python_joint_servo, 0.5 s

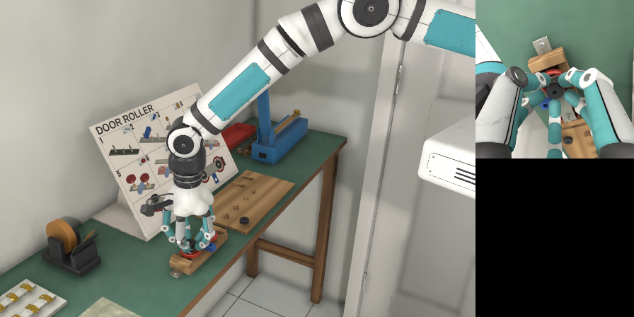R joints -45 66 68 0 45 104, 526 466 49, 1 0 -100, 52 -85 0, 28, tips 0 -23 146, 21 -7 146, 13 17 147, -13 18 146, -21 -7 146. Torso joints 770. Camera -153 959 665, 65 -61 -44, -68 -73 1
arm.servo_j([-0.785, 1.151, 1.193, -0.005, 0.790, 1.807])
arm.gripper.move(0.028)
arm.move_thumb(0.000, -0.023, 0.146)
arm.move_index(0.021, -0.007, 0.146)
arm.move_middle(0.013, 0.017, 0.147)
arm.move_ring(-0.013, 0.018, 0.146)
arm.move_little(-0.021, -0.007, 0.146)
torso.move(0.770)

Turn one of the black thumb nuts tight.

arm.servo_j([-0.783, 1.153, 1.192, 0.002, 0.789, 0.753])
arm.gripper.move(0.029)
arm.move_middle(0.014, 0.018, 0.146)
arm.move_ring(-0.013, 0.019, 0.146)
arm.move_little(-0.022, -0.007, 0.147)
